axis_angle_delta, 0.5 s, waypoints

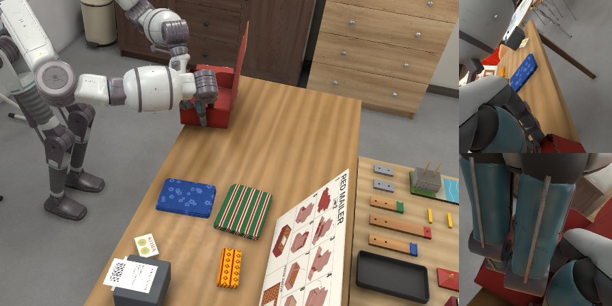R 728 -122 27, 5 0 -100, -13 99 -1, 5, tips 22 38 153, 30 60 154, 6 66 151. L 664 -142 95, 37 4 -93, -18 98 -3, 0, tips 18 -56 149, 29 -70 154, 6 -66 153. Base. Camera 1075 -1407 1050, -14 73 -66, 97 25 8

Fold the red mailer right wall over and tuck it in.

right position: 0.2 -0.2 0.0; rotation: -0.06 0.24 0.97 2.0; gripper: 0.9; thumb: 0.0 -0.1 0.0; index: -0.1 0.3 0.0; middle: 0.0 0.2 0.0
left position: -0.8 4.4 3.6; rotation: 0.51 0.81 -0.28 2.2; gripper: 0.0; thumb: 0.1 0.5 0.1; index: 0.0 -0.4 0.0; middle: 0.0 -0.5 0.0
